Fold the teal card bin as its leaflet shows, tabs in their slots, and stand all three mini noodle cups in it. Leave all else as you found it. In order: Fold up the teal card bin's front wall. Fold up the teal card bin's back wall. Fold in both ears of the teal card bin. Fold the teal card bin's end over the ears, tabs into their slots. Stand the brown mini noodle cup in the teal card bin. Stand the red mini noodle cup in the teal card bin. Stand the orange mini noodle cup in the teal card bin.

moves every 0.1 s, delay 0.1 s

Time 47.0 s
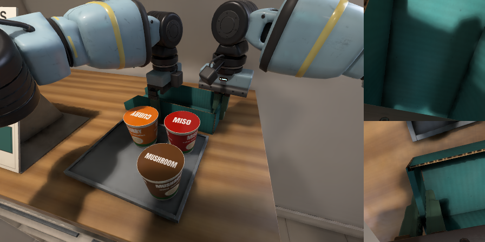C539 R525565335500600500409500541006e582520284 L489571352500600499541501591108e442518292 E503538

R503511499
R503515500
R503518500
R503519500
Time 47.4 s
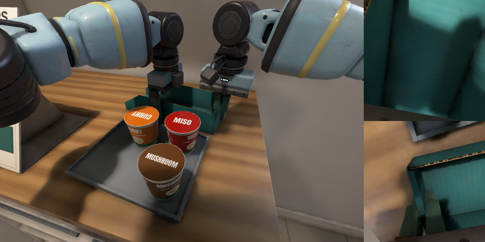C539 R526565335500600500409499541006e583521284 L489571353500600499542501591108e443518292 E503538

hold
hold
R501510500 L501503501500500500514
R501503500 L499502502
R507501498499500500500 L496500504
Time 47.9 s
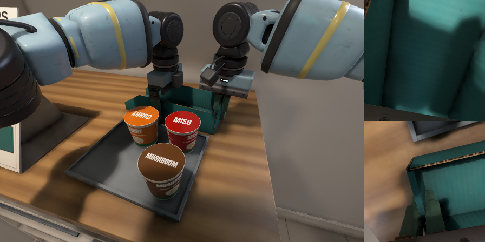C539 R526565335500600501409500541006e583521285 L489571353500600500542500591109e443518292 E503538

R516501494 L491499506
R527501488e529498490 L486497507
R533501484e534497487 L484494507
R531501486 L488489506
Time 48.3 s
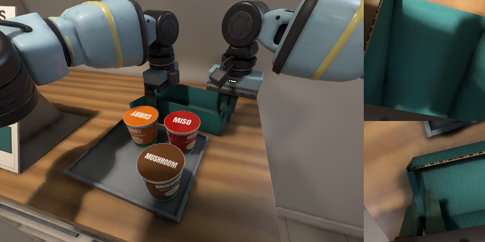C539 R531565332500600501409500541006e589520282 L486570354500600499542501591110e441518292 E503538

R522501490499500500516 L493484504
R512501495 L494475502
R504499498499500500520 L492466500
R500492499 L490462492e496478492
